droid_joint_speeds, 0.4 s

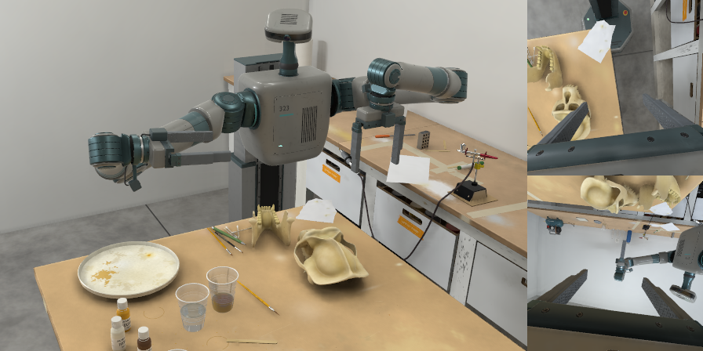R joints 70 68 -32 63 -26 101 -61, 557 -490 367, 11 99 -8, -99 11 0, 128. L joints 107 14 -79 92 -73 104 -98, 555 -5 233, 0 0 -100, 0 100 0, 128. Torso joints 677. Camera 1830 -1050 912, -80 43 -41, 47 88 2

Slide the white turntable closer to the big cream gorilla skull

[0.41, 0.14, -0.66, -0.14, -0.85, 0.07, -0.70, 0.00, 0.00, 0.00, 0.00, 0.00, 0.00, 0.00, 0.00, 0.00, 0.000]
